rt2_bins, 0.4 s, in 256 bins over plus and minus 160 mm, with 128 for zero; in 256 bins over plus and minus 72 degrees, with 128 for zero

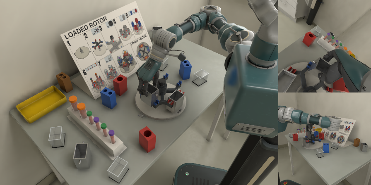R 382 -122 915, 0 0 -100, 51 86 0, 40, tips 16 18 124, 24 73 125, 7 73 125, -10 43 56, -22 42 51. Base. Camera 263 551 1583, 17 -69 -71, -97 -23 -1

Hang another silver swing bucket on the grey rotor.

0 129 128 98 128 128 128 188 128 128 128 128 128 128 128 129 128 128 128 128 128 128 128 128 128 128
